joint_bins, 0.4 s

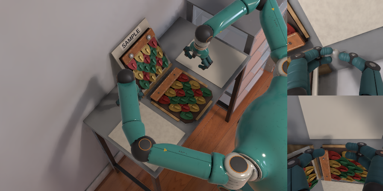R joints 121 78 -77 120 -83 86 76, 479 -189 88, 12 0 -99, -99 11 -12, 44, tips 0 -31 129, 12 30 131, -12 30 130. L joints 123 52 -81 74 -82 87 109, 630 127 74, 6 -3 -100, 50 87 1, 13, tips 0 16 130, 12 -13 131, -12 -14 131. Torso joints 330. Base. Camera 72 649 1546, 32 -35 -88, -84 -54 -9

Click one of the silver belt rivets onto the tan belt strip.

134 175 127 136 157 139 91 88 128 128 128 128 128 128 128 128 128 137 102 129 148 129 129 176 0 128 128 128 128 128 128 128 128 128 127 128 128 128
